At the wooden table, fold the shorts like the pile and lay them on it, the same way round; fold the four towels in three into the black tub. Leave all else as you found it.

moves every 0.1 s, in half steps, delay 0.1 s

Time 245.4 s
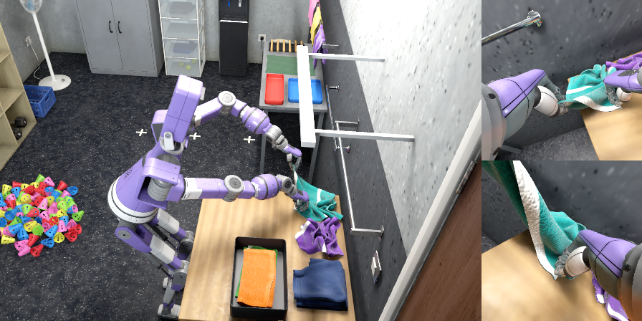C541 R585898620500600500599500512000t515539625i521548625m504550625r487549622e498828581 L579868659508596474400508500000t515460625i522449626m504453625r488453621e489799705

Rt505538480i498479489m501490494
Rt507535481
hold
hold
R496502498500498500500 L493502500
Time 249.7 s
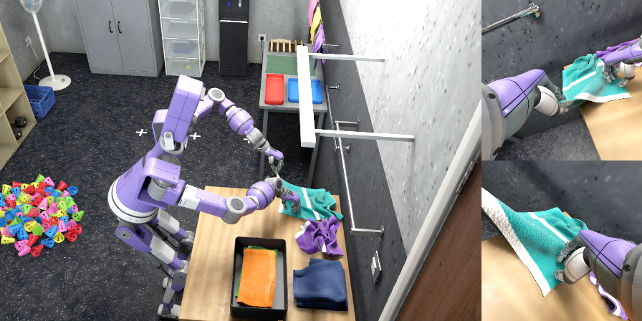C541 R571894615500600500599500516025t515526624i522567625m503567625r487565622e501832553 L556874662508596474400508500000t515460625i522449626m504453625r488453621e474802718

R497498502500528500500r500504500
R498498501500528500500
R499500503500528500500
R498500501500528500500
R498500501500528500500e502494527
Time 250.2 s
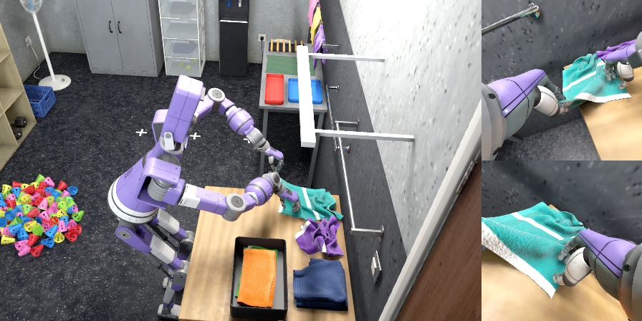C541 R571894616500600500600500491030t515524624i521569625m504569625r488570622e500833559 L556874662508596474400508500000t515460625i522449626m504453625r488453621e474802718

R499500503498524501500
R499498503498520501500
R499500503500514500500
hold
R502500499500502500500
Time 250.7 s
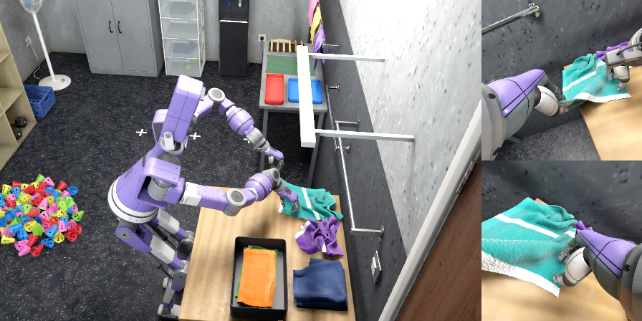C541 R571893617500600500596500473030t515524624i521569625m504569625r488570622e500832564 L556874662508596474400508500000t515460625i522449626m504453625r488453621e474802718

hold
R500500500
R497502499
R489502502499500498500
R482504501
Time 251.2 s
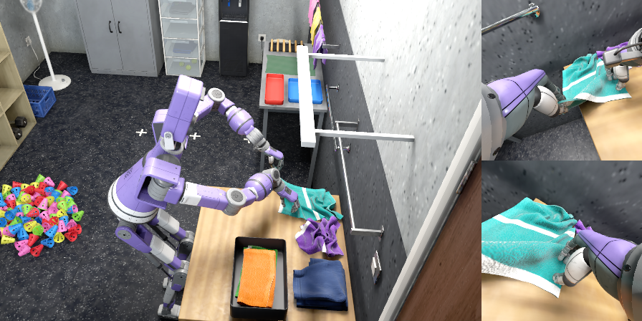C541 R570893616500600500596500472030t515524624i521569625m504569625r488570622e500832564 L556874662508596474400508500000t515460625i522449626m504453625r488453621e474802718

R480508502499500498500
R485510502
R488510503
R491512501
R496516500499500498500
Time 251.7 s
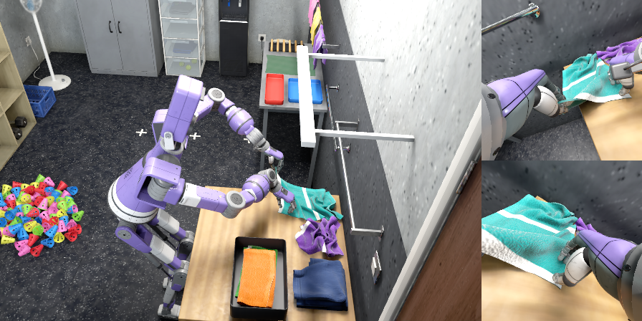C541 R566896617501600500596499472030t515524624i521569625m504569625r488570622e499834562 L556874662508596474400508500000t515460625i522449626m504453625r488453621e474802718

R497518499
R498512501500500500500
hold
hold
R500504500t500504500i500495500m500495500r500495500
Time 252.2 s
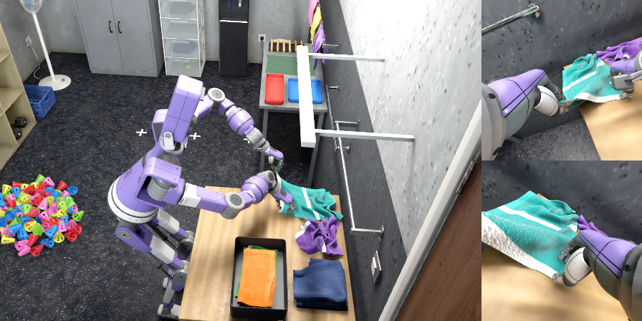C541 R566898617502600499596498472029t515524624i521569625m504569625r488570622e499835562 L556874662508596474400508500000t515460625i522449626m504453625r488453621e474802718

R502504499
R503504498i500495500r500495500
R504504500t500504500i500495500m500495500r500495500
R504504500i500495500r500495500
R503504498t500504500i500494500m500496500r500495500
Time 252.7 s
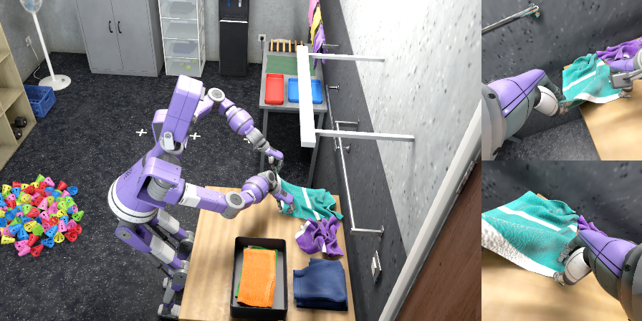C541 R567898617502600499596498472018t515528624i521562626m504562625r488562622e499835563 L556874662508596474400508500000t515460625i522449626m504453625r488453621e474802718

R503504498t500504500i500494500m500495500r500495500
R503504498t500504500i500494500r500495500
R504504500t500504500i500494499m500496500r500495500
R504504500t500505500i500493499m500496500r500494500
Rt500505500m500496500r500494500
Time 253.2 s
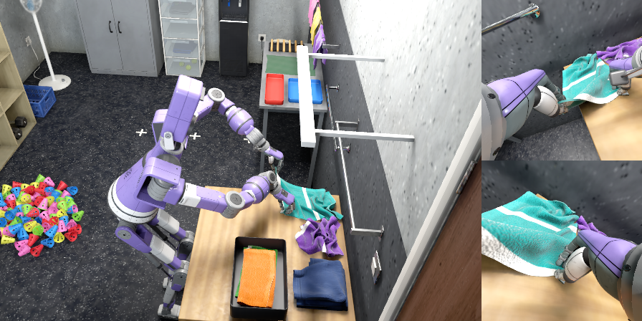C541 R568898616502600499596498472006t515533624i521553625m504556625r488554622e499835563 L556874662508596474400508500000t515460625i522449626m504453625r488453621e474802718

R503506498t500505500i500495500m500496500r500494500
Rt501507500i500495499m500495500r500495500
Rt501503499m500495500
Rm500495500
Rt501512497i499495498m500498499
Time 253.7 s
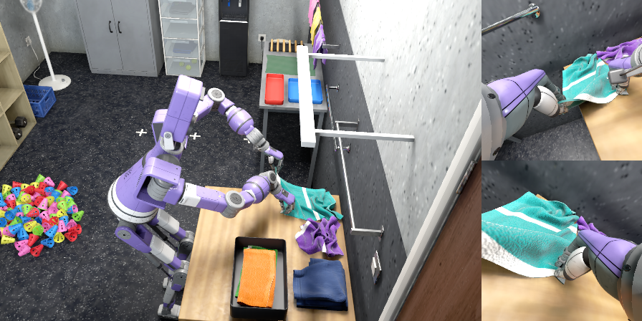C541 R568898616502600499596498472002t514532625i522550625m504550626r488547622e499835563 L556874662508596474400508500000t515460625i522449626m504453625r488453621e474802718

Rt503527491i498488495m500495497
Rt505539483i497482491m501492494
Rt506541480i497478489m501490494
hold
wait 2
R497494490502498499500 L504500500
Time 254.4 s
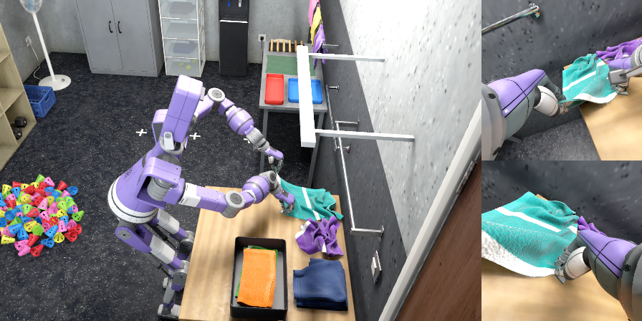C541 R568898616502600500596498472000t515536625i522551626m504550625r488547622e499835563 L556874662508596474400508500000t515460625i522449626m504453625r488453621e474802718

R490482483502496496500 L506500499502502499500
R486466476501494495500 L508496498
R482452473503492494500e507482436 L510490497502504499500
R484444472503492494500e505476432 L511486496501504497500
R487440470506492494500e502476436 L515482494502504496500
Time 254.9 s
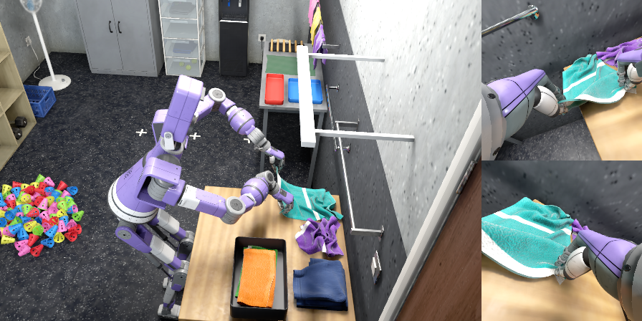C541 R565890611506600502597494477000t515536625i522551626m504550625r488547622e500832549 L558873661508596475400509502000t515460625i522449626m504453625r488453621e475801717

R492436475507492492500t505539480 L518476494501502495500
R496432477506494490500 L519470493500500493500
R497432479507496489500 L518460492502500492500
R498432480507496489500 L520452491501502490500
R500430479507496489500e498472462 L522444490501502490500
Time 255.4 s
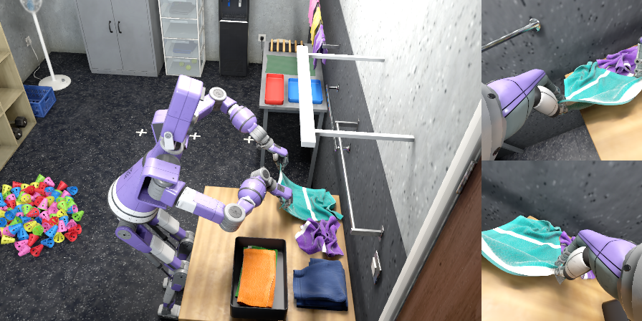C541 R564872605515598509597486482000t515536625i522551626m504550625r488547622e499827535 L563865659514596476401515503000t515460625i522449626m504453625r488453621e476799717

R499430482507496489500e499470463 L522440490501502490500e506474494
R500432484507496489500e498474469 L519436489502500492500
R501428486507498489500e496476473 L519434489502500492500
R502428487505498488500e497474479 L516436491501500490500
R501432490502498487500e499474482 L515438494500500488500
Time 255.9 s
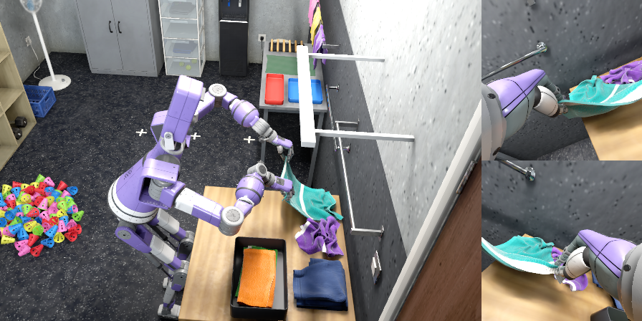C541 R564853601526595515596477484000t515536625i522552626m504550625r488547622e498820527 L569848657522595477403523505000t515460625i522449626m504453625r488453621e477792715

R502432492501500486500e501472486 L511438496500500488500
R503430494499502487500 L510434494501498486500
R506432494496502486500 L509434495500498484500
R506432494496502486500 L509434495500496484500
R506430494496504486500 L509430495501496486500
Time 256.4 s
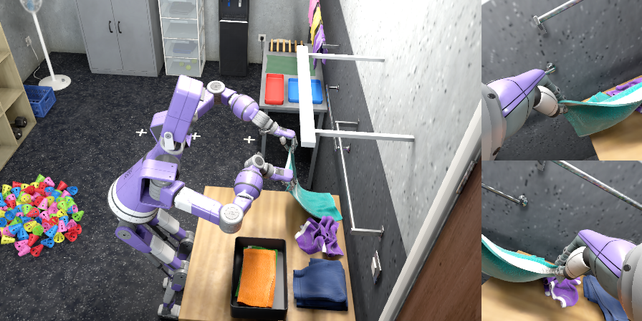C541 R565834599538591514592464484000t515537625i522552626m504550625r488547622e499812525 L572831655534591478407535503000t515460625i522449626m504453625r488453621e476789716

R509432495496504486500e506468506 L507430496501498486500
R510434497496502486500e505466504 L505432497501498486500
R510438497496502486500e504468502 L503436498499498487500
R508454498497502490500 L502450496498498489500
R506464499498502492500 L502460499500498493500
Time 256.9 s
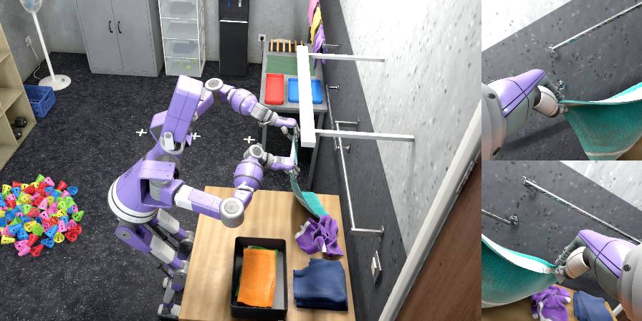C541 R568817597549586510586453482000t515537625i522552626m504550625r488547622e500805526 L574813654546586479412547501000t515460625i522449626m504453625r488453621e475786716

R503476501 L502474499501498495500
R500482500500500496500 L502480499500500496500
R499480498500500496500 L499480498500500496500e497490499
R498474497499502494500 L499474498499500494500e494488501
R498470497500502493500 L498470497499500494500
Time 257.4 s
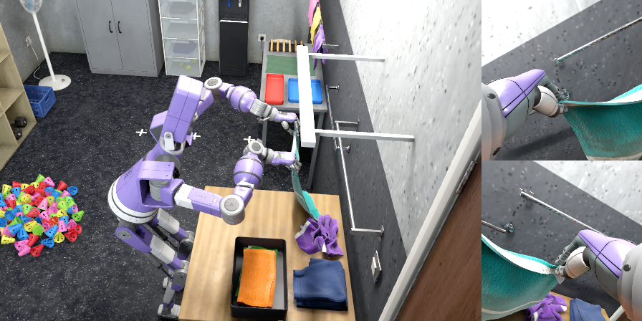C541 R569810597553584509584449482000t515537625i522552626m504550625r488547622e500802527 L575806654550584480414551500000t515460625i522449626m504453625r488453621e474783715

R498470497500500493500 L498470497499498494500
R500468496499500494500 L498468497500498493500
R500468496499502494500 L500468496500498493500
R498468497499502494500 L500468496499498494500
R498470497500502493500 L498468497498500492500
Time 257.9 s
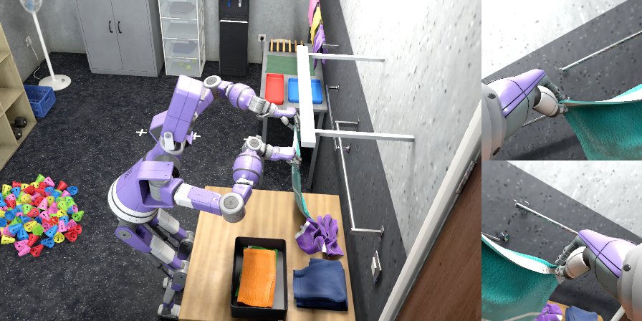C541 R569802596559581508580444481000t515537625i522552626m504550625r488547622e500799527 L575797653555581480417556499000t515460625i522449626m504453625r488453621e474782715

R498468497499502491500 L498468497499500491500
R498468497498500492500e498480501 L498470497500498493500
R499468498499500494500e498478501 L498470497499498494500
R499472498500500496500 L498470497499500494500
R499480498500502496500 L499478498500500496500
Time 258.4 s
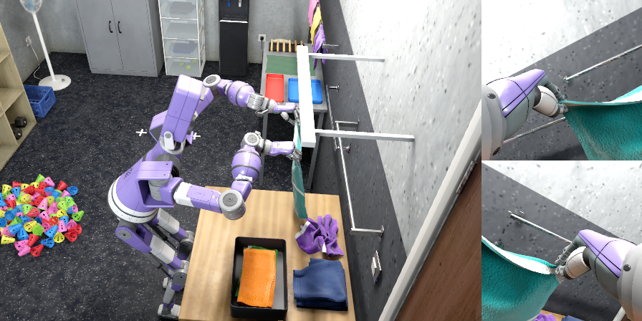C541 R568793595564577507576438481000t515537625i522552626m504550625r488547622e500795527 L574789652561577480421561497000t515460625i522449626m504453625r488453621e473780715

R499484498500502496500 L501484497500500496500
hold
R500498500 L500498500
hold
hold
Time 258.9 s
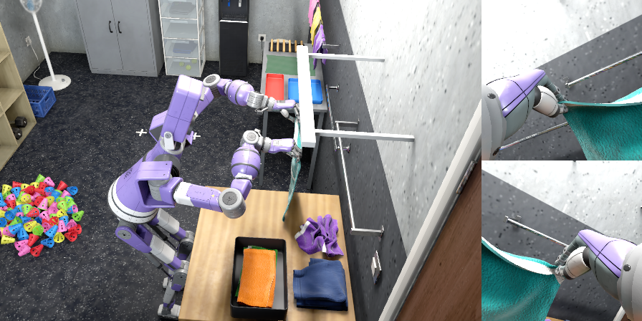C541 R568791595565575506575437481000t515537625i522552626m504550625r488547622e500794527 L574786652562575480423563497000t515460625i522449626m504453625r488453621e474780715

hold
hold
hold
hold
hold
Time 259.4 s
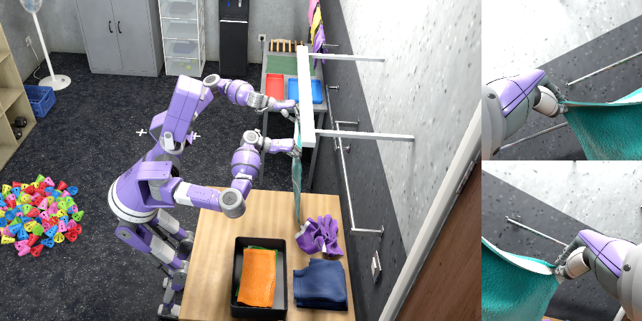C541 R568791595565575506575437481000t515537625i522552626m504550625r488547622e500794527 L574786652562575480423563497000t515460625i522449626m504453625r488453621e474780715

hold
hold
hold
hold
hold
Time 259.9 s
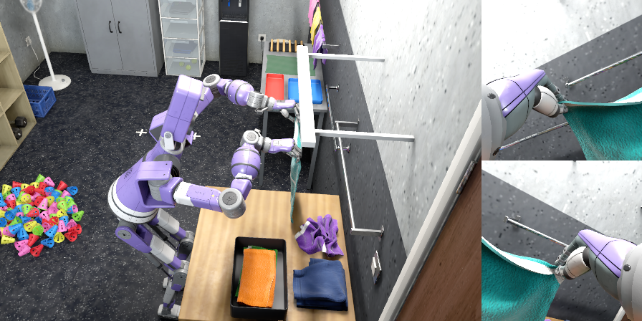C541 R568791595565575506575437481000t515537625i522552626m504550625r488547622e500794527 L574786652562575480423563497000t515460625i522449626m504453625r488453621e474780715

hold
hold
hold
hold
hold
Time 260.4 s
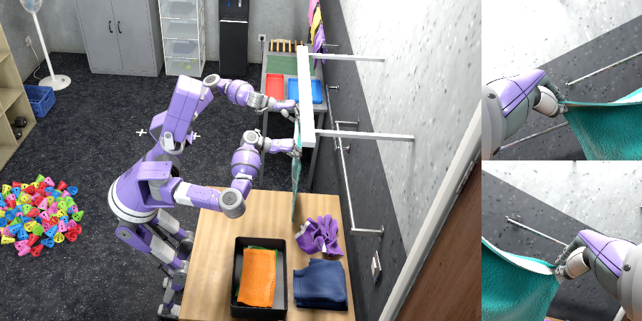C541 R568791595565575506575437481000t515537625i522552626m504550625r488547622e500794527 L574786652562575480423563497000t515460625i522449626m504453625r488453621e474780715

hold
hold
hold
hold
hold
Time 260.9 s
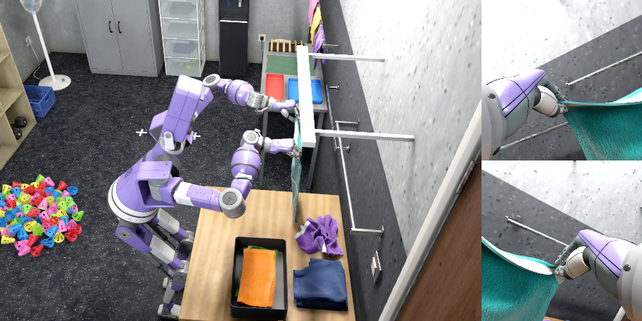C541 R568791595565575506575437481000t515537625i522552626m504550625r488547622e500794527 L574786652562575480423563497000t515460625i522449626m504453625r488453621e474780715

hold
hold
hold
hold
hold
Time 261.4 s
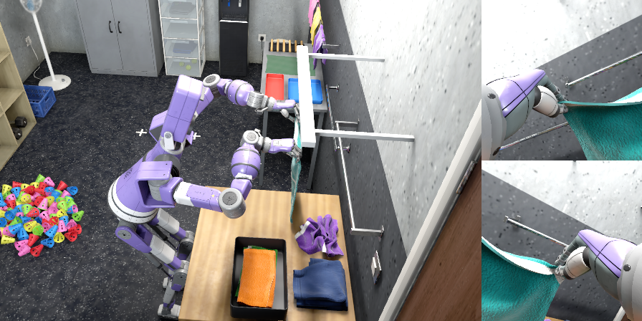C541 R568791595565575506575437481000t515537625i522552626m504550625r488547622e500794527 L574786652562575480423563497000t515460625i522449626m504453625r488453621e474780715

hold
hold
hold
hold
hold
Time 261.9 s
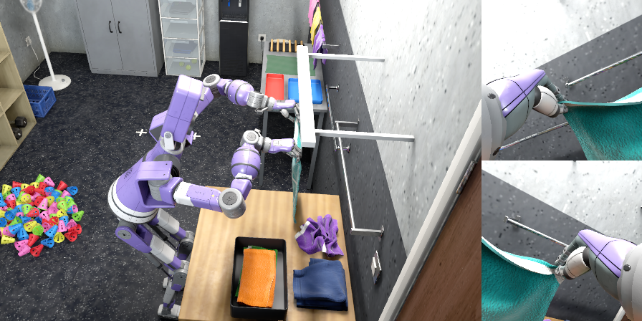C541 R568791595565575506575437481000t515537625i522552626m504550625r488547622e500794527 L574786652562575480423563497000t515460625i522449626m504453625r488453621e474780715

hold
hold
hold
hold
R501500497 L499500498
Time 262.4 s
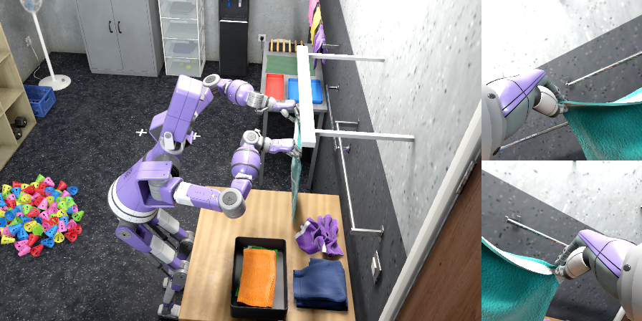C541 R568791595565575506575437481000t515537625i522552626m504550625r488547622e500794527 L574786652562575480423563497000t515460625i522449626m504453625r488453621e474780715

R500500493 L500500493
R499500487 L500500484
R499500478 L499500478
R499500470 L497500471e511488487
R498500464 L499500466
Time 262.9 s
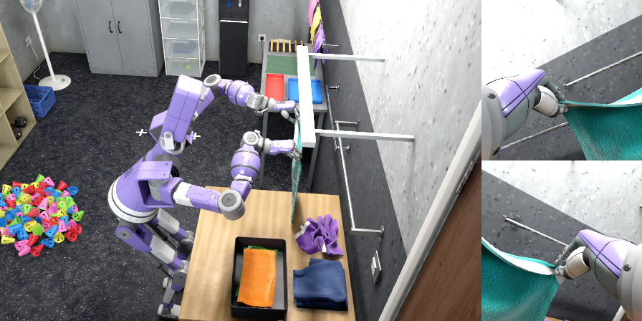C541 R568791591565575506575437481000t515537625i522552626m504550625r488547622e498795523 L574786648562575480423563497000t515460625i522449626m504453625r488453621e476779713

R498500464 L498498464
R498498464e483500466 L498498464
R498498469e484496472 L498500469
R498500473 L499500475
R499500482 L499498482
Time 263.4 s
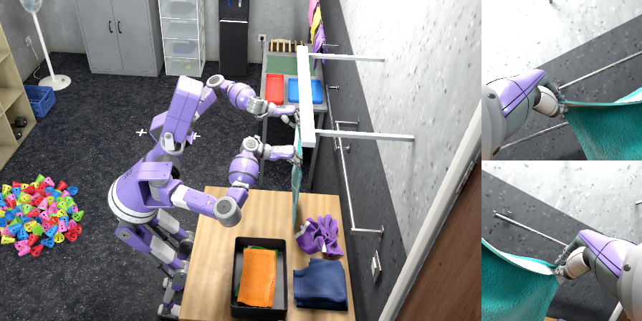C541 R568790582565575506575437480000t515537625i522552626m504550625r488547622e495796516 L574786639562575480423563497000t515460625i522449626m504453625r488453621e480776708

R499502491 L499502491
R499500498 L498502497
R493506500 L493508500501500502500
R484514500499498503500 L485514502500500504500
R476522502501498506500 L476522502500500504500
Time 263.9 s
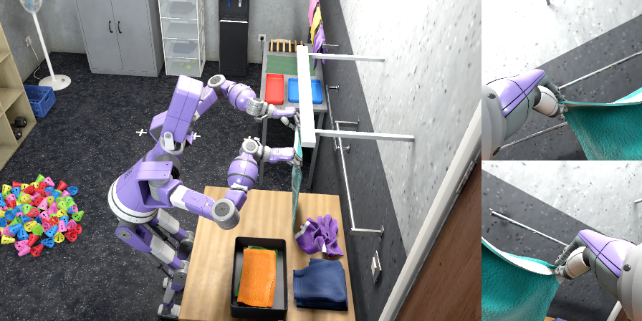C541 R567792581565576506575437481000t515537625i522552626m504550625r488547622e494797514 L573787638562576480422563498000t515460625i522449626m504453625r488453621e480777708

R470530504502498508500 L468530505501502506500
R465536504501500509500 L464536505501502509500e482506517
R463538503501498509500 L464538505501502509500e481502516
R463540503502498511500 L465540504502502511500e484508516
R463542503500498512500 L463542503502502511500e486512515
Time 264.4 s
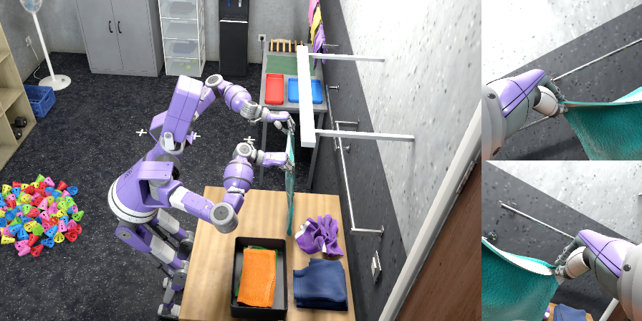C541 R558800582559580508580443481000t515537625i522552626m504550625r488547622e492800512 L564796639556580480418557499000t515460625i522449626m504453625r488453621e476779713

R464542505500498512500 L463542503500502512500
R465542504502498511500 L465542504500502512500
R465542504502498511500 L465542504502502511500
R464542502500498512500e495508496 L465542504502502511500
R465542504500498512500e495508491 L465542504503502512500
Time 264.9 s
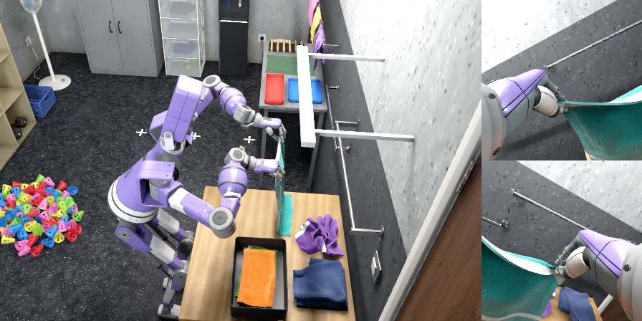C541 R548812583551585510585451482000t515537625i522552626m504550625r488547622e491804510 L554808640548585479413549501000t515460624i522449626m504453625r488453621e472783717

R465542504500498512500 L465542504503502512500
R465542504501498513500 L465542504503502512500
R465542504500498516500 L465542504504502514500
R465542504500498516500 L465544504504502514500
R465540504499498514500 L466542501504502514500e491502508
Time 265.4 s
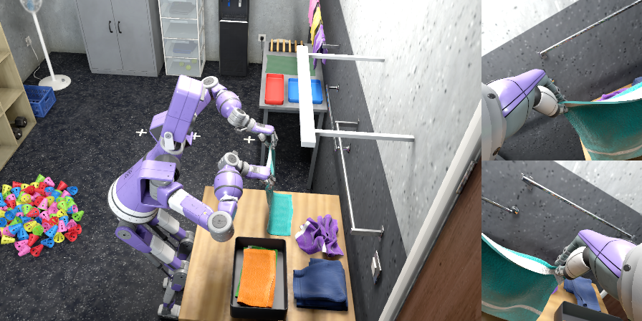C541 R538824584540591511591462484000t515537625i522552626m504550625r488547622e490808509 L544819641537591481408538503000t515459624i522449626m504453625r488453621e469786719

R464544502499498514500 L465542504502502515500
R464542502499498514500 L465540504502502515500
R465544504499498514500 L465544504504502514500
R466542506499498514500e499512498 L465542504504502514500
R467542503499498514500 L465542504504504514500
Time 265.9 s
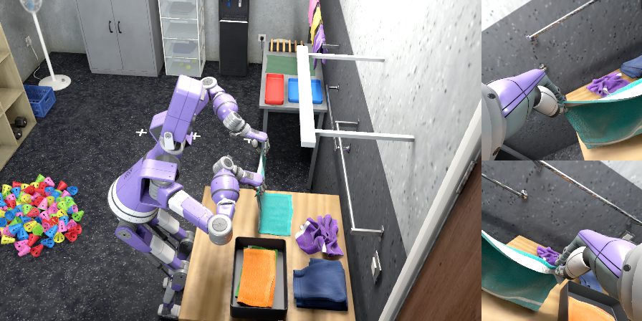C541 R528835585528595511595474486000t515537625i522552626m504550625r488547622e489813509 L534831642525595483404526506000t515459624i522449626m504453625r488453621e467788721

R467540503499498514500 L467542503504504514500
R465544504500498516500 L466544501505502516500
R465544504501496518500 L467544503503502517500
R467544503501496518500 L467544503504502519500e498502504
R468544505500498521500 L465546504504502519500e500502500
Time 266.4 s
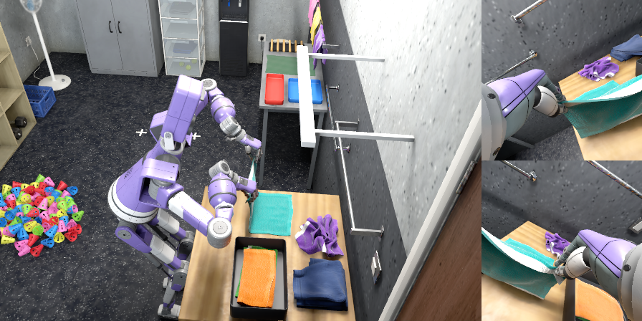C541 R518847586514598512598488488000t515537625i522552626m504550625r488547622e488818509 L525842643511598485401512509000t515459624i522449626m504453625r488453621e466791722

R470544504500498521500 L469542502504502519500
R470544504499498519500 L470542504504502519500
R467546503499498519500 L468546505504502519500
R467544503499498519500e495514496 L467546503504502519500
R467544503501498518500 L469546502502502520500
